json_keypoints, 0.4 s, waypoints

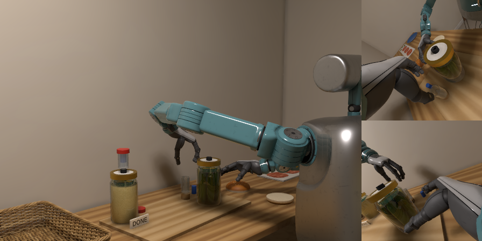R 502 232 102, -23 91 -34, 97 25 0, 96, tips 16 -12 123, 21 104 125, 4 106 126. L 549 391 168, 0 -1 -100, -19 98 -1, 63, tips 15 -10 125, 21 -86 126, 4 -89 125. Base. Camera -959 930 529, 94 -32 -13, -32 -95 -1
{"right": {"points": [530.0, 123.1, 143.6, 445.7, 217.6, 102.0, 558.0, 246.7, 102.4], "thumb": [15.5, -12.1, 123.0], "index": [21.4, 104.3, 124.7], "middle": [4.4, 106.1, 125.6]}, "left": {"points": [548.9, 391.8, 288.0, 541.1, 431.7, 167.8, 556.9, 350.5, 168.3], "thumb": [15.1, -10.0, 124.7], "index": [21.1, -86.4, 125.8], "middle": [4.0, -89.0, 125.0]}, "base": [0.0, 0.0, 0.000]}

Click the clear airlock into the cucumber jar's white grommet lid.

{"right": {"points": [531.3, 125.6, 155.0, 445.8, 219.2, 113.8, 557.8, 249.6, 113.6], "thumb": [15.4, -12.4, 123.3], "index": [21.5, 105.3, 124.7], "middle": [4.4, 106.1, 125.7]}, "left": {"points": [551.0, 393.0, 239.7, 540.3, 433.1, 119.6, 561.6, 352.4, 119.8], "thumb": [15.5, -7.2, 124.8], "index": [21.1, -86.0, 125.8], "middle": [4.0, -86.5, 125.3]}, "base": [-0.1, -0.1, 0.000]}
